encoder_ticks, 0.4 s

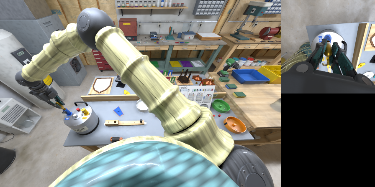R joints 118 -20 53 72 -45 -60 19, 676 380 326, 1 0 -100, 78 -62 1, 18. Torso joints 814. Base. Head -20 48. Camera 124 -27 860, 63 -23 -74, -34 -94 0
3394,1823,2653,2870,1537,1361,2262,18,814,0,0,2048,1821,2595

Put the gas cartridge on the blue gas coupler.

3393,1821,2651,2868,1540,1359,2733,14,814,0,0,2048,1823,2594
